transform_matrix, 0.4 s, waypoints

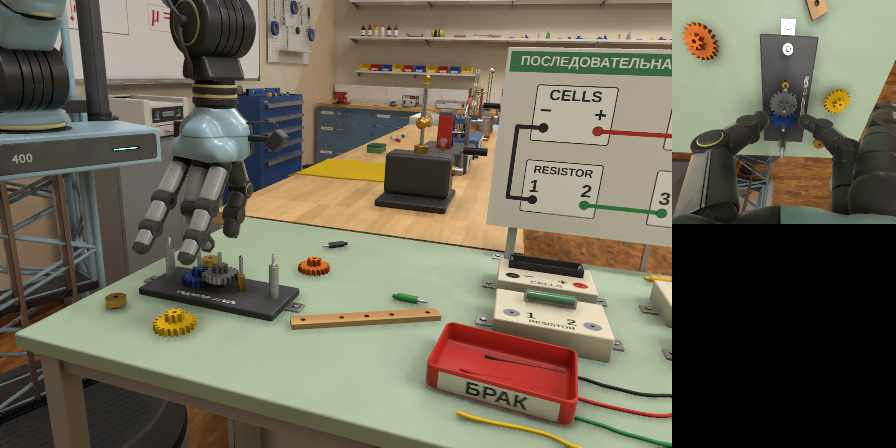R 662 32 922, -1 0 -100, 36 -93 0, 40, tips 0 -33 176, 30 119 162, 0 31 178, -30 125 157. Camera 1235 -385 1148, -62 73 -29, 76 65 3
matrix: 0.932 0.363 -0.010 0.662 0.363 -0.932 -0.002 0.032 -0.010 -0.002 -1.000 0.922; gripper: 0.040; thumb: 0.000 -0.033 0.176; index: 0.030 0.119 0.162; middle: 0.000 0.031 0.178; ring: -0.030 0.125 0.157

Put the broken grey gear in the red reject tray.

matrix: 0.932 0.363 -0.010 0.662 0.363 -0.932 -0.002 0.032 -0.010 -0.002 -1.000 0.877; index: 0.030 0.124 0.156; middle: 0.000 0.030 0.178
